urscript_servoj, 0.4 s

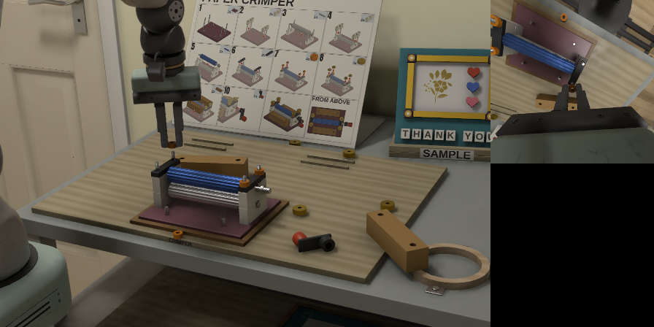R joints 17 12 5 125 -1 43 -42, 419 -85 126, 0 0 -100, -50 86 0, 14. Torso joints 470. Camera -659 -831 611, 81 45 -38, 47 -88 -5
servoj([0.2959, 0.2018, 0.0796, 2.1834, -0.0182, 0.7531, -0.7306])
rq_move(223)
set_torso([0.470])

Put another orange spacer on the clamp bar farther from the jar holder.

servoj([0.2945, 0.2329, 0.0779, 2.1960, -0.0219, 0.7100, -0.7280])
rq_move(229)
